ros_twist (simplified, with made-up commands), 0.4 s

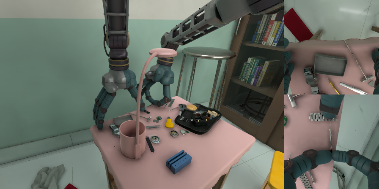R 875 -176 6, -3 23 -97, 93 37 6, 0, tips 0 -14 208, 37 137 226, 0 12 210, -37 138 226. L 818 29 28, 2 1 -100, 14 -99 -1, 202, tips 0 120 232, 37 -117 235, 0 -117 234, -37 -117 234. Camera 225 159 444, 82 -33 -46, -37 -93 1

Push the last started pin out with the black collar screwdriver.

right_twist: {linear: {x: -0.018, y: -0.008, z: 0.001}, angular: {x: 0.00, y: 0.00, z: 0.00}}
right_gripper: {position: 0.000}
right_thumb: {thumb_x: 0.000, thumb_y: -0.016, thumb_z: 0.013}
right_index: {index_x: 0.000, index_y: -0.031, index_z: 0.015}
right_middle: {middle_x: 0.000, middle_y: 0.024, middle_z: 0.021}
right_ring: {ring_x: 0.000, ring_y: -0.028, ring_z: 0.013}
left_twist: {linear: {x: 0.000, y: 0.001, z: 0.001}, angular: {x: 0.00, y: 0.00, z: 0.00}}
left_gripper: {position: 0.192}
left_thumb: {thumb_x: 0.000, thumb_y: 0.000, thumb_z: 0.000}
left_index: {index_x: 0.000, index_y: 0.000, index_z: 0.000}
left_middle: {middle_x: 0.000, middle_y: 0.000, middle_z: 0.000}
left_ring: {ring_x: 0.000, ring_y: 0.000, ring_z: 0.000}
